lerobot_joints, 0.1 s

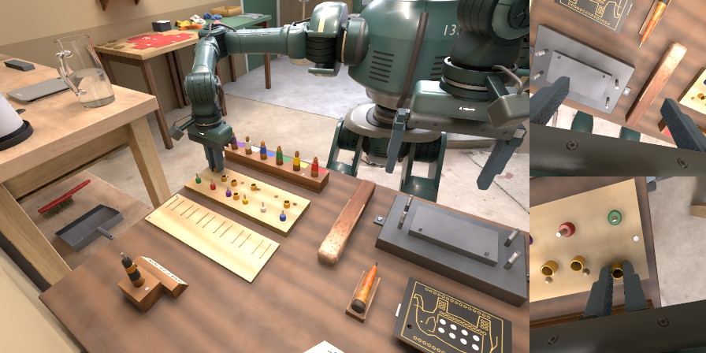R joints 78 86 -84 113 -93 85 40, 366 -417 30, 0 0 -100, -21 -98 0, 14. L joints 106 18 -88 82 -75 99 -114, 479 42 200, 0 0 -100, 0 -100 0, 110. Torso joints 303. Base. Camera 870 -54 455, -72 -32 -61, -37 93 -5
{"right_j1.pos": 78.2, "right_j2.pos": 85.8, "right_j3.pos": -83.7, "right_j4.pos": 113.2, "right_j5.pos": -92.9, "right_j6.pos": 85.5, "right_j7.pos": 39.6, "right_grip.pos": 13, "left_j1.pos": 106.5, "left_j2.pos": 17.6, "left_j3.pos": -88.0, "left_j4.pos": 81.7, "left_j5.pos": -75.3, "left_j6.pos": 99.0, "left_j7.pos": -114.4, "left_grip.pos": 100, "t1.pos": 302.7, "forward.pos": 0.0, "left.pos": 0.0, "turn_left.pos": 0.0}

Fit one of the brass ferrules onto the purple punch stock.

{"right_j1.pos": 78.5, "right_j2.pos": 85.9, "right_j3.pos": -83.3, "right_j4.pos": 113.2, "right_j5.pos": -92.6, "right_j6.pos": 86.1, "right_j7.pos": 39.6, "right_grip.pos": 0, "left_j1.pos": 106.5, "left_j2.pos": 17.6, "left_j3.pos": -88.0, "left_j4.pos": 81.8, "left_j5.pos": -75.3, "left_j6.pos": 99.0, "left_j7.pos": -114.4, "left_grip.pos": 100, "t1.pos": 302.7, "forward.pos": 0.0, "left.pos": 0.0, "turn_left.pos": 0.0}
